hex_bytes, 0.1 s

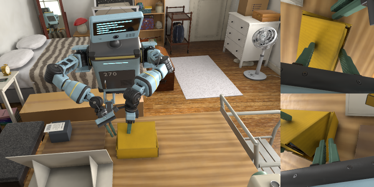R -180 866 937, 45 76 -48, -86 21 -47, 8. L -90 821 940, -14 99 -5, -7 5 100, 58. Base. Camera 1767, -2 54 84, 100 3 0

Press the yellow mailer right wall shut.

800800800800800800EAF800800800800800800797800800800
